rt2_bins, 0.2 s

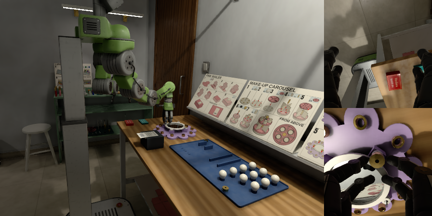R 520 163 66, 0 -1 -100, 19 98 -1, 30, tips 19 -24 147, 18 22 147, -18 13 144, -18 -14 144. L 270 564 150, 0 0 -100, 95 -31 0, 126, tips 18 74 147, 18 -74 147, -18 -74 147, -18 74 147. Base. Camera -130 -1120 539, 41 88 -25, 91 -42 4

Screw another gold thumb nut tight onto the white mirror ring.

0 127 134 128 130 128 216 196 128 128 128 128 128 128 128 130 129 128 126 129 128 128 128 128 128 128 0 128 128 128 128 128 128 128 128 128 128 128 128 128 128 128
